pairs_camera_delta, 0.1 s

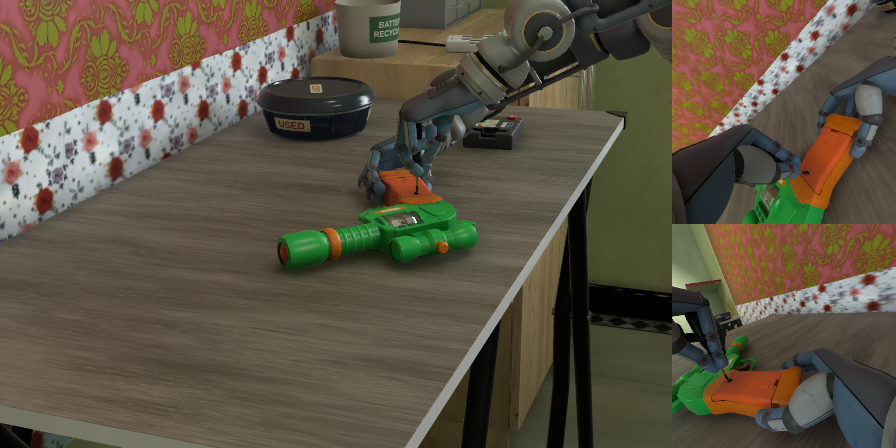R 82 -43 1419, 10 72 -69, -100 5 -8, 42, tips 12 10 105, 20 65 105, 5 65 106, -9 36 47. L 100 -69 1338, -12 92 37, 99 12 3, 0, tips 13 -36 105, 20 -41 105, 6 -40 104, -8 -37 47. Camera 446, -2 -94 -33

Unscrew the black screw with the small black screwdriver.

R: position x=+0 y=-1 z=+0 rotation rx=+0.0 ry=-0.1 rz=+0.1 grip=-15 thumb thumb_x=+1 thumb_y=+15 thumb_z=-2 index index_x=-1 index_y=-9 index_z=-1 middle middle_x=+0 middle_y=-8 middle_z=-2 ring ring_x=+0 ring_y=-1 ring_z=+0 | L: position x=+3 y=+18 z=+6 rotation rx=-0.8 ry=-10.2 rz=-4.1 thumb thumb_x=+1 thumb_y=-12 thumb_z=-4 index index_x=-2 index_y=+4 index_z=-2 middle middle_x=-1 middle_y=+3 middle_z=-1 ring ring_x=+0 ring_y=+0 ring_z=+0
